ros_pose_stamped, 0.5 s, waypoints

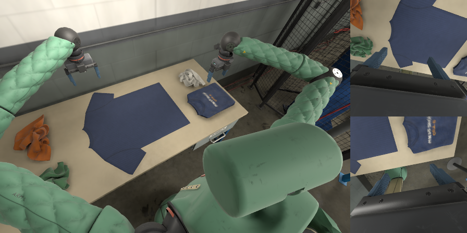R 550 -438 1230, 0 0 -100, 0 -100 0, 107. L 855 183 1230, 0 0 -100, 0 -100 0, 107. Base. Camera 125 193 1828, 43 -37 -82, -55 -83 9
right_pose: {position: {x: 0.5504, y: -0.4380, z: 1.2298}, orientation: {x: 1.000, y: -0.001, z: 0.002, w: 0.002}}
right_gripper: {position: 0.1070}
left_pose: {position: {x: 0.8551, y: 0.1827, z: 1.2299}, orientation: {x: -1.000, y: 0.000, z: 0.001, w: 0.002}}
left_gripper: {position: 0.1070}
base: {forward: 0.0000, left: 0.0000, turn_left: 0.000}

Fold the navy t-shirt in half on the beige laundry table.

right_pose: {position: {x: 0.5516, y: -0.4129, z: 1.1857}, orientation: {x: 1.000, y: 0.000, z: 0.019, w: 0.000}}
right_gripper: {position: 0.0964}
left_pose: {position: {x: 0.7926, y: 0.1815, z: 1.1964}, orientation: {x: -1.000, y: 0.000, z: 0.002, w: 0.002}}
left_gripper: {position: 0.0966}
